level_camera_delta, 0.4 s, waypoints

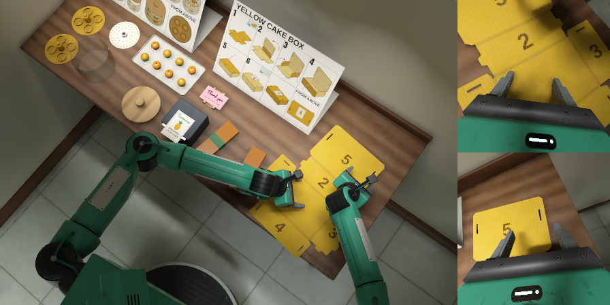R 345 1614 434, 44 74 51, 69 9 -72, 80. L 151 1653 402, 59 80 4, 7 0 -100, 79. Base. Camera 1670, -5 95 31, 100 5 0

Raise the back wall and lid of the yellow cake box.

R487543489503501497500 L499516499500503504501 B500500500
